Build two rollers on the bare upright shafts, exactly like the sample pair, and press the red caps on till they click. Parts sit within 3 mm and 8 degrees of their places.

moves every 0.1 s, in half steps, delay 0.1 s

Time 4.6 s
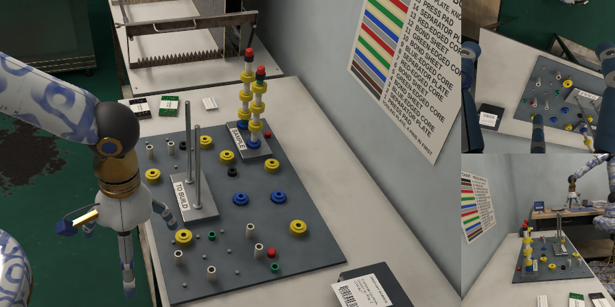C542 R466660370500600500485500599142t500418647i571541647m429541647e395559360

hold
R500492500t500506500i495497500m505497500
R500482500t500512500i490494500m510494500
R500468500t500511500i490494500m510494500
R500452500t500509499i491495499m509495499
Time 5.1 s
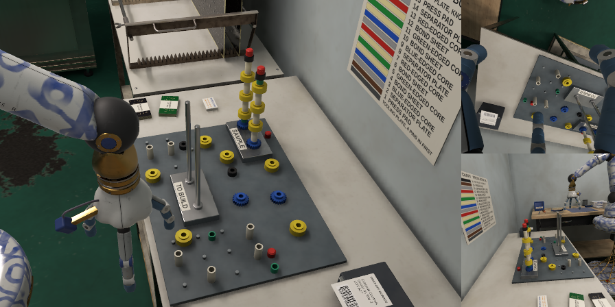C542 R466656370500600500485500599126t500429647i561535647m439535647e394558359

R500446500t500506500i491495500m509495500
R500450500t500505500i490495500m510495500
R500462500t500506500i490494500m510494500
R500476500t500507500i490494500m510494500
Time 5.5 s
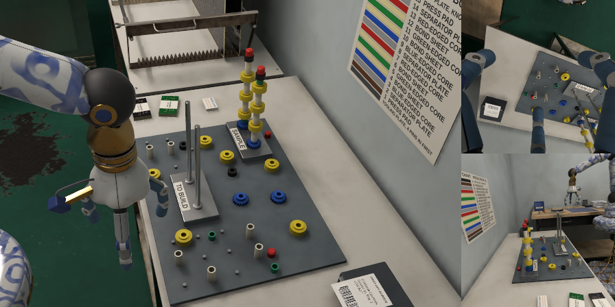C542 R466646370500600500485500599103t500437647i550529647m450529647e390558359

R500488500t500508500i490494500m510494500
R500496500t500508500i490494500m510494500
Rt500508500i492495500m508495500
Rt500508500i496497500m504497500
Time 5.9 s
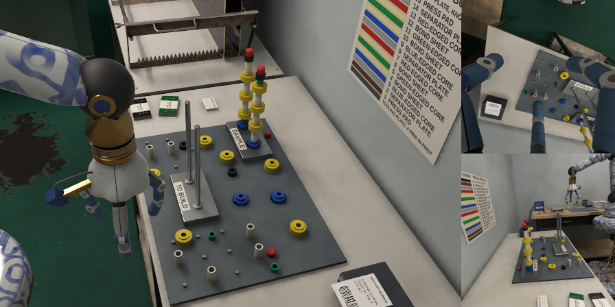C542 R466644370500600500485500599078t500447647i538522647m462522647e389558359

Rt500508500i497498500m503498500
Rt500502500
Rt500506499i489494498m511494498 B502505500
Rt500502500i499500500m501500500 B505513501
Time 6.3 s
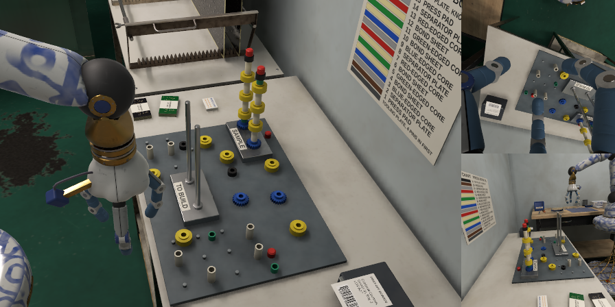C542 R466644370500600500485500599067t500454647i534519647m466519647e390558359

Rt500505500 B508522503
B510531504
B513540504
B516547504
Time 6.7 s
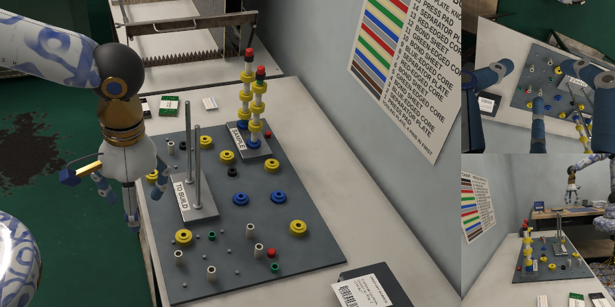C542 R468644385500600500484500599065t500458647i535520647m465520647e392558373

B519552505
B520557506
B521561507
B522564507
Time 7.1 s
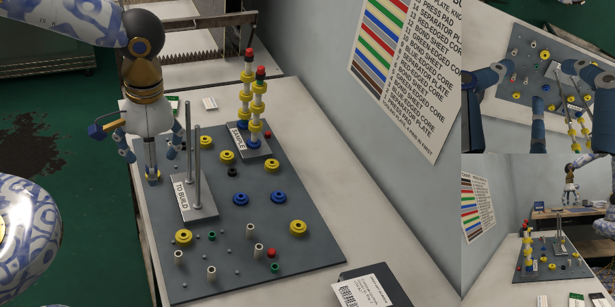C542 R473644412500600500482500598065t500458647i535520647m465520647e396558399

B522565507
B522564506
B521562506
B520559506
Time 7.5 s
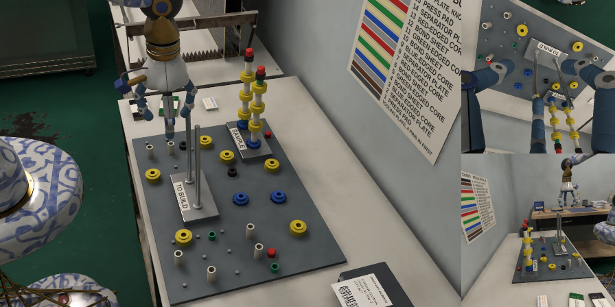C542 R477644444500600500481500598065t500458647i535520647m465520647e401558429

B519554506
B517548505
B515542504
B512535504
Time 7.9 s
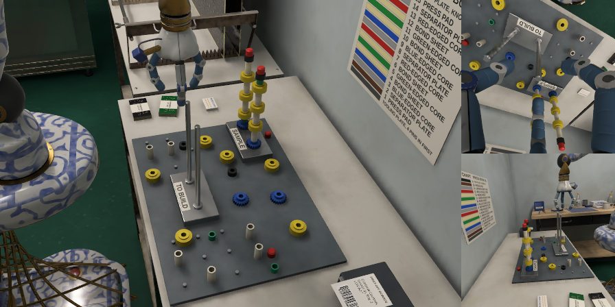C542 R480644468500600500479500598065t500458647i535520647m465520647e404558452

B509526503
B506517502
B503508501
hold
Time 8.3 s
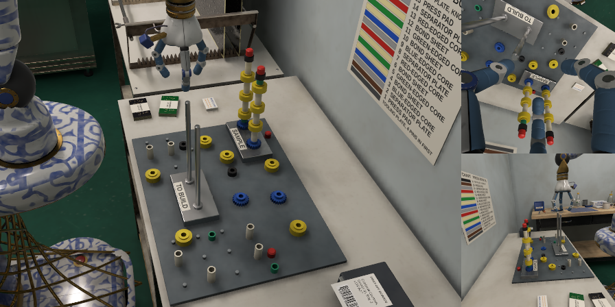C542 R480644478500600500478500598065t500458647i535520647m465520647e405558461

hold
hold
hold
hold
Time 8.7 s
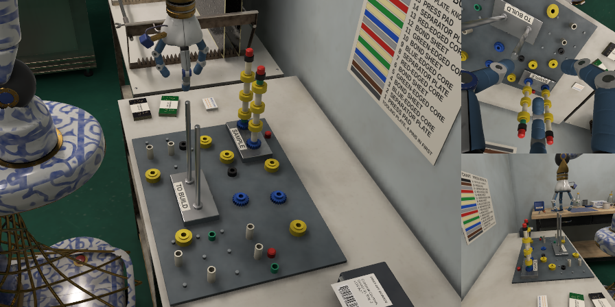C542 R480644477500600500478500598065t500458647i535520647m465520647e405558461

hold
R500480500
R504462498
R517458495
R534470492
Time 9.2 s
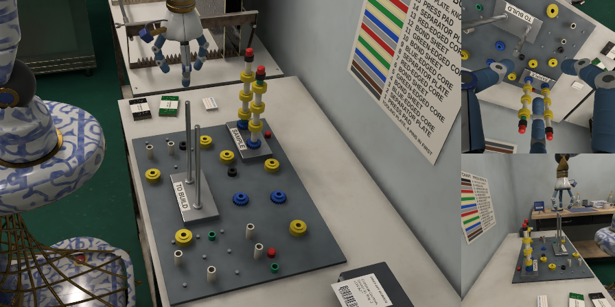C542 R481639477500600500478500598065t500458647i535520647m465520647e405558460

R554494488
R568518482
R574546479
R571564478499502498500
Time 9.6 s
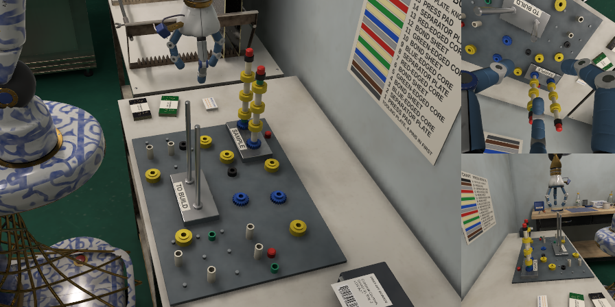C542 R493639474499600500478500598065t500458647i535520647m465520647e418561463

R563576480
R559582481501502497500
R555586481501502497500
R550590481499502498500
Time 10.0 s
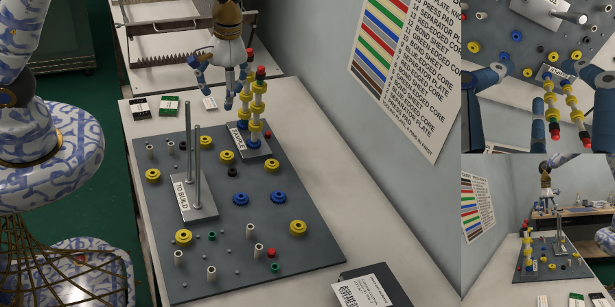C542 R507656470499600500480499598065t500458647i535520647m465520647e433568464

R544592481499502498500
R539592479
R532594478499504498500
R523598477
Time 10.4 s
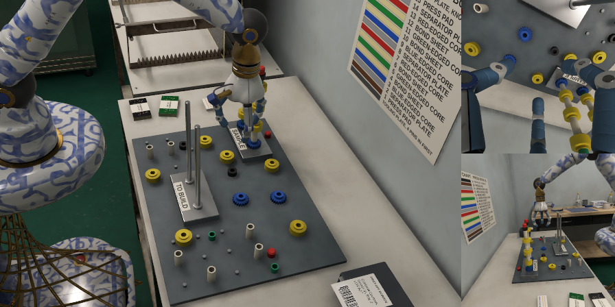C542 R517676465499600500481500598065t500458647i535520647m465520647e447578464

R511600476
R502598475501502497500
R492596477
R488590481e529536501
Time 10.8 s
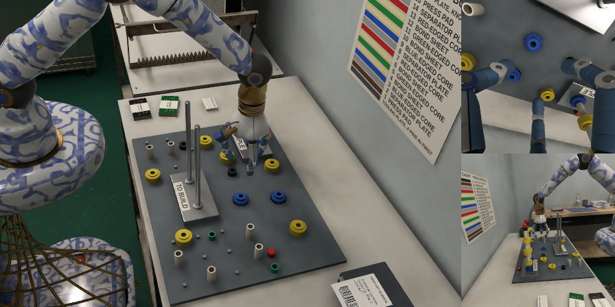C542 R519698460499600500483499599065t500458647i535520647m465520647e456587461

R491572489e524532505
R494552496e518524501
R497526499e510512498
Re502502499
